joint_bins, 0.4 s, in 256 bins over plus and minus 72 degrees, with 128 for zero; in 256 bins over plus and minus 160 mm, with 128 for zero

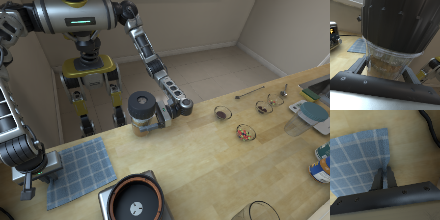R joints 95 12 -145 37 -40 68 7, 599 -239 15, -5 0 -100, 6 -100 0, 12. L joints 43 15 -11 49 101 -99 90, 525 107 84, -12 -98 -14, -99 12 0, 86. Torso joints 476. Camera 929 -54 633, -56 38 -74, 45 89 12

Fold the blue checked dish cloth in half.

128 127 128 129 128 127 129 18 128 128 128 128 128 128 128 177 128
